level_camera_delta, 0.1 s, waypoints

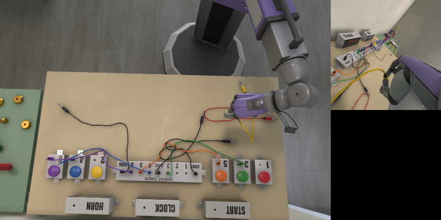R 237 834 176, -11 99 4, -99 -11 -7, 0, tips 18 37 105, 19 59 103, 7 33 70, -8 28 64, -17 31 56. Base. Camera 1120, 0 97 23, 100 0 0

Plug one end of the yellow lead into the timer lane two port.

R459518450476508497500t505527474i506475478m500500500r500500498l501499502 B500500500
